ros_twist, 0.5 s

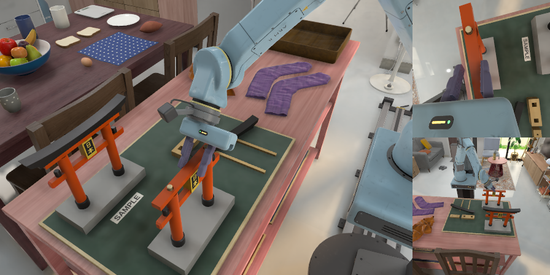R 496 419 227, 0 67 -74, 100 0 0, 32. Base. Camera 232 748 660, 41 -63 -66, -85 -52 -3

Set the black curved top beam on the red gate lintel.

twist: {linear: {x: 0.035, y: -0.147, z: 0.059}, angular: {x: -0.02, y: 0.00, z: -0.10}}
gripper: {position: 0.035}
cmd_vel: {linear: {x: 0.000, y: 0.000}, angular: {z: 0.000}}
